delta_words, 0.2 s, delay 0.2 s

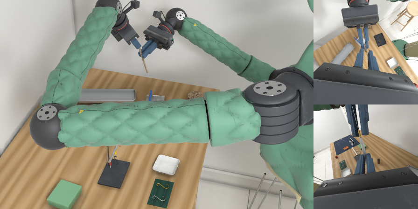R -26 924 1444, -61 33 -72, -77 -1 64, 7. L -52 863 1417, 41 83 36, 50 12 -86, 14. Camera 2053, 2 63 78, 100 -3 0

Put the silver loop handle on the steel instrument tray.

R right 0 close 7 L right 4 near 3 tipnear 9 ccw 42 tipright 11
